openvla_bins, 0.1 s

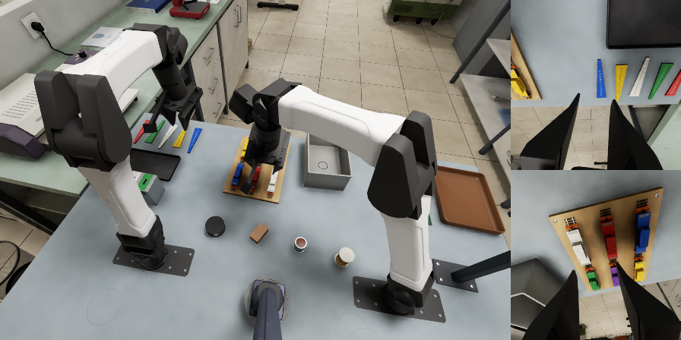R 23 -1 666, 4 31 95, -97 -21 11, 50. L -222 -130 703, 3 40 92, -91 -38 19, 40. Camera 636, 0 -59 -80

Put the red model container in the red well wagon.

137 131 119 126 129 127 171 128 128 128 128 128 128 136
